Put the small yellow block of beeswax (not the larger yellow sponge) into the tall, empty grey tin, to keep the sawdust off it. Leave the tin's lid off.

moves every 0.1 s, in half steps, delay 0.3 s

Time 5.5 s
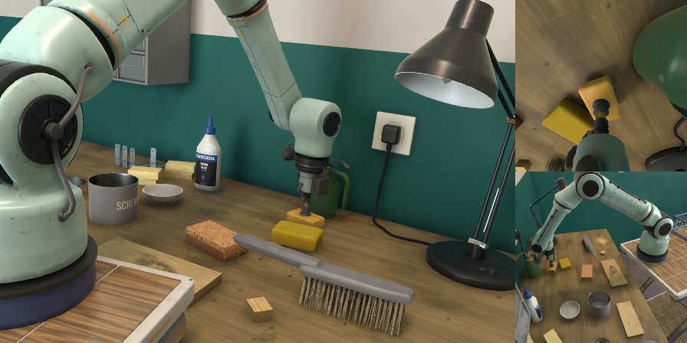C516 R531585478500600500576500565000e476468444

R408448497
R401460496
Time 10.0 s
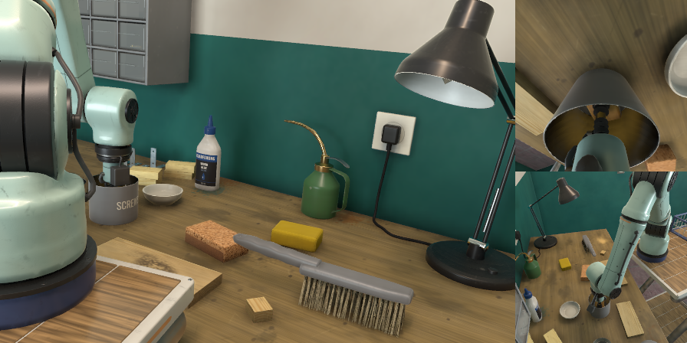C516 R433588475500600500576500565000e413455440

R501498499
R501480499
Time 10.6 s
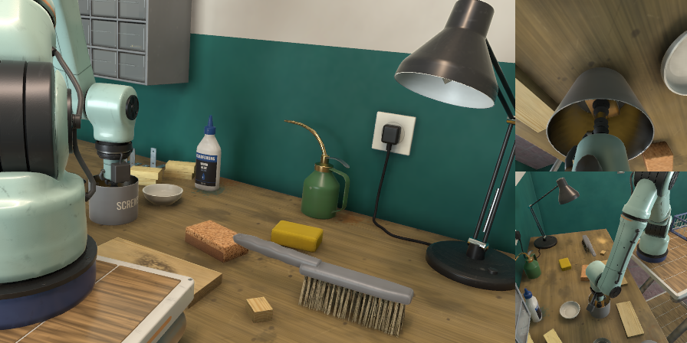C516 R433585475500600500576500565040e413454438

R500404492507500502500e503444422
R500404480511500500500e511440411
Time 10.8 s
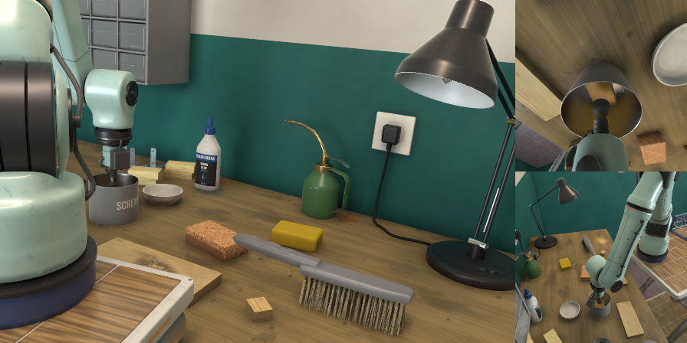C516 R433578475500600500576500565040e413449434

R502410470511500500500e517442406
R501422463511500500500e523450408
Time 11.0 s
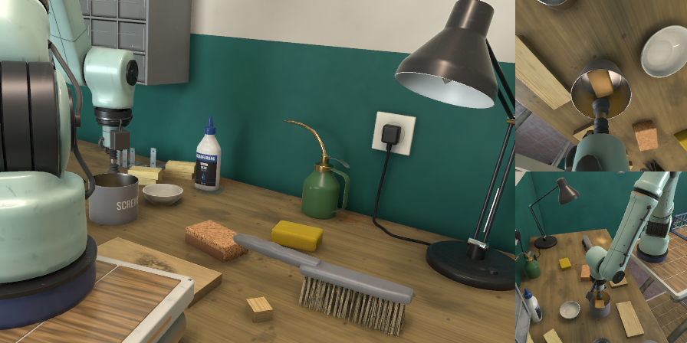C516 R433565474499600503576499565040e413440422

R501436460510500499500
R501454466508500500500
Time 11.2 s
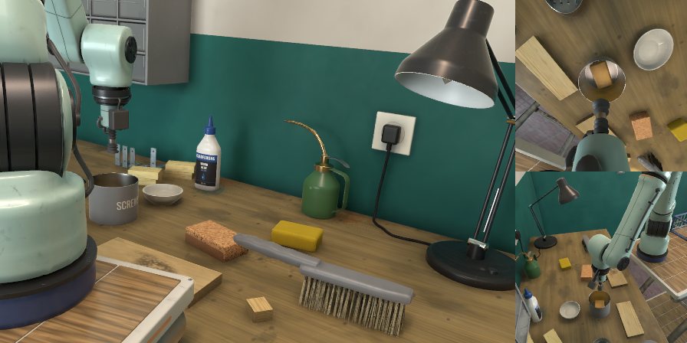C516 R433555471499600507576496564040e415433411

R500470475506500500500
R500484486
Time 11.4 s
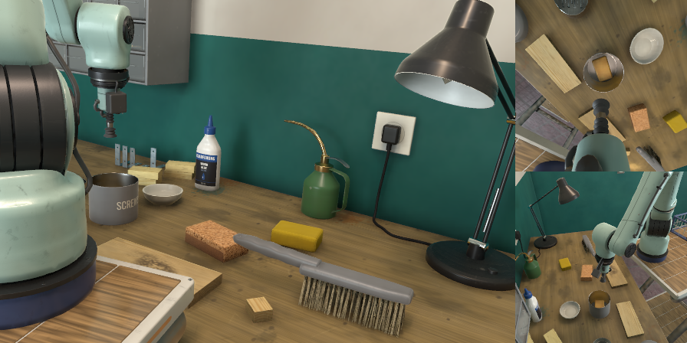C516 R434547467500599511576493564040e418429401

R500494494
R500498497
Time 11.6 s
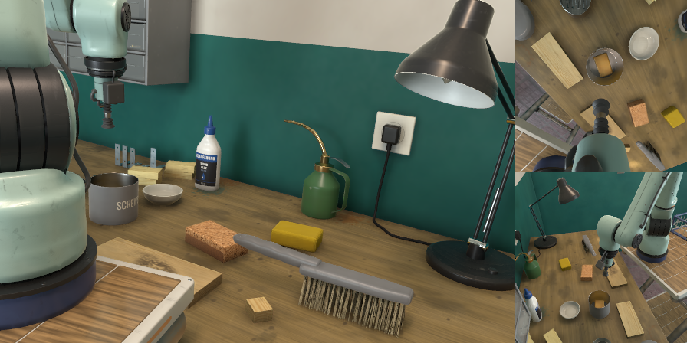C516 R434545465499599513576492564040e419427398

hold
hold
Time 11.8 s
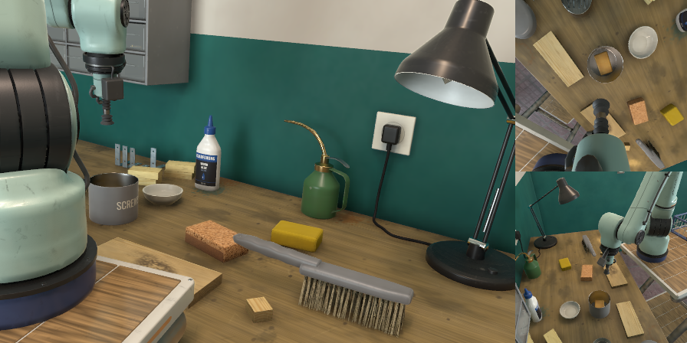C516 R434544464500599514576491564040e421426394

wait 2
R497498497
hold
R499498499
hold
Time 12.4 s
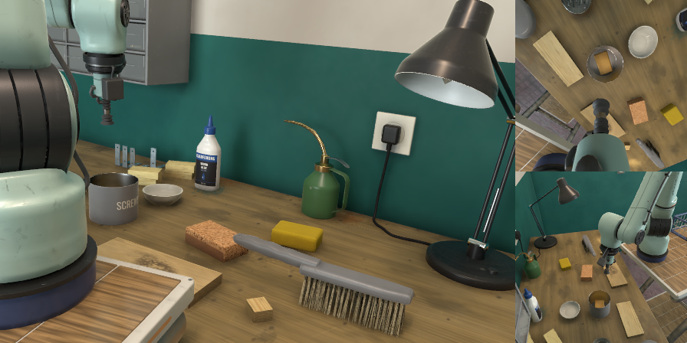C516 R434544463500599514576492564040e421426394

hold
hold
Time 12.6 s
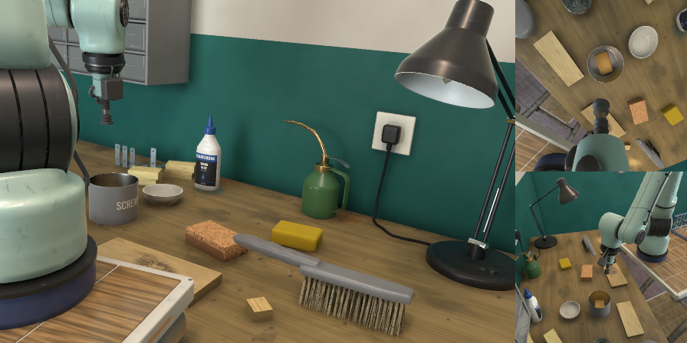C516 R434544463500599514576492564040e421426394

hold
hold
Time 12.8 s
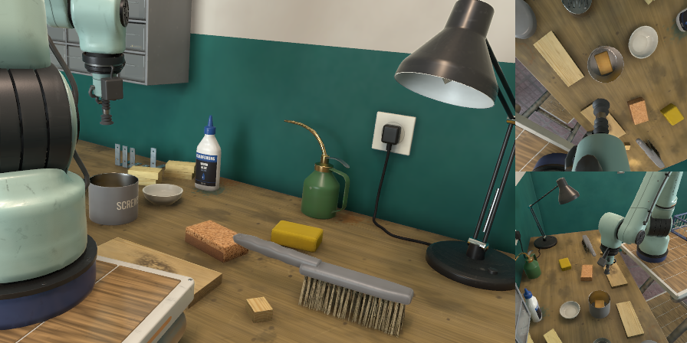C516 R434544463500599514576492564040e421426394

hold
hold
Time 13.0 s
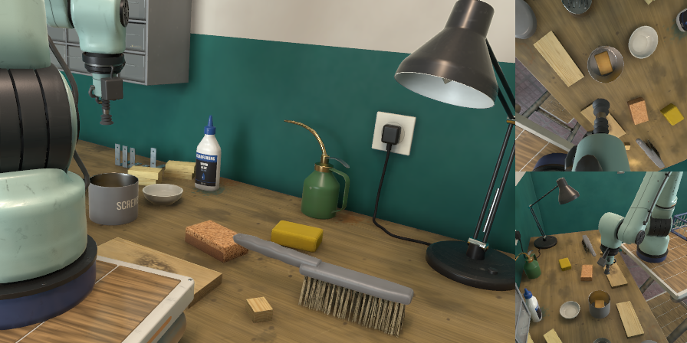C516 R434544463500599514576492564040e421426394

hold
hold
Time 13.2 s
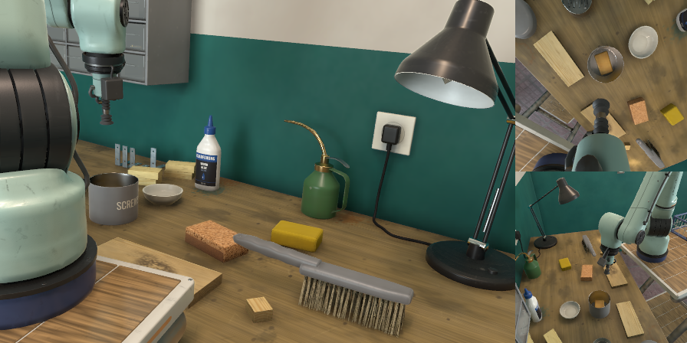C516 R434544463500599514576492564040e421426394

done
